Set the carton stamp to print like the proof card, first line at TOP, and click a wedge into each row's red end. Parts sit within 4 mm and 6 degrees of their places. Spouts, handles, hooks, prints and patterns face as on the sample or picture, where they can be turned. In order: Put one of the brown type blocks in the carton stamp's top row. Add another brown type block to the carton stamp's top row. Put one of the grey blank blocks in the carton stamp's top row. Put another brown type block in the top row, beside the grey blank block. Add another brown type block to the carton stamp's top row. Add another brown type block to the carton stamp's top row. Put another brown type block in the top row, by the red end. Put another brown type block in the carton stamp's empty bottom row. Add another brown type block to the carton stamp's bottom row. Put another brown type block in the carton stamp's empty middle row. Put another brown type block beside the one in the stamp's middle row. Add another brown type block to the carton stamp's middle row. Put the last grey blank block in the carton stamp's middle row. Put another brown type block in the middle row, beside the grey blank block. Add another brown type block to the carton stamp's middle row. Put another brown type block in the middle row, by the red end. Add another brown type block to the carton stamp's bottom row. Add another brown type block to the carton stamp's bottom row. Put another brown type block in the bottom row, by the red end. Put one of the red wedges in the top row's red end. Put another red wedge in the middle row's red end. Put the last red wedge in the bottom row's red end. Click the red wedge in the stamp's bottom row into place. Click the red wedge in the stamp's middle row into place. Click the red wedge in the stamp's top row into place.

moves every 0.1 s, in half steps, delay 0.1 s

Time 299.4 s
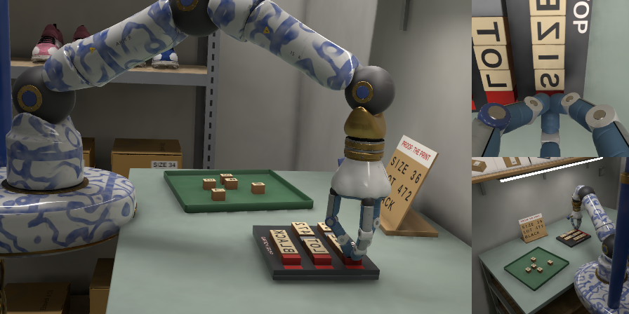C512 R551580468501600500591499459000t500491648i506503648m492505647e483491503

R486414490500516500500i501503497
R456408470500518500500i499502498
R425430447499518502500i499501499
R408452435499518502500
R398466430502518501500
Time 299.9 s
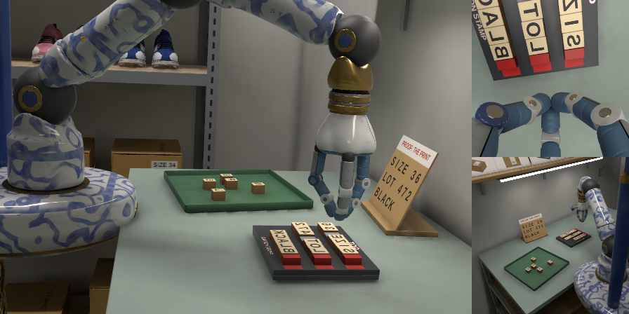C512 R539561460500600500584500446002t500491647i508505647m493505647e475480503

R394476429502518501500e450458487
R395480427499518502500
R402482431499518502500
R413484438499516502500
R434488454499512502500
